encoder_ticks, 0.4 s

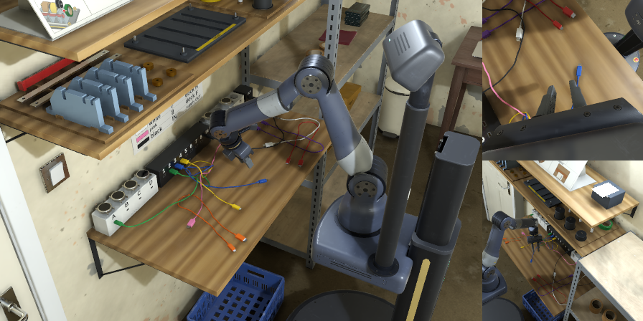R joints -13 35 87 -24 75 133, 470 8 1002, -14 -44 -89, -94 34 -2, 29. Torso joints 528. Base. Camera -216 1256 2085, 39 -69 -60, -88 -48 -1
1896,2441,3032,1776,2906,3564,29,528,0,0,2048

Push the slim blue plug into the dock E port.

1944,2451,3071,1858,2936,3763,29,528,0,0,2048
